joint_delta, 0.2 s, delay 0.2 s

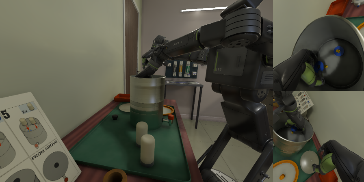R joints 109 77 -88 121 82 -74 36, 441 -304 317, 0 0 -100, 98 18 0, 27, tips 15 18 124, 15 76 125, 7 44 74, -10 40 66, -21 39 59. L joints 101 2 -105 75 82 -55 24, 542 -100 200, 8 24 -97, -63 77 14, 20, tips 17 -22 107, 17 -70 108, 6 -45 64, -10 -42 58, -22 -41 53. Torso joints 465. Base. Camera 766 503 359, -28 -93 -23, -96 28 1

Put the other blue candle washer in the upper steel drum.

R500500500500500500500499t500500500i500501500m500500499r500500500l500500500 L470492468494471537521496t501499499i501504498m500500500r500499499l500500500 B500500500
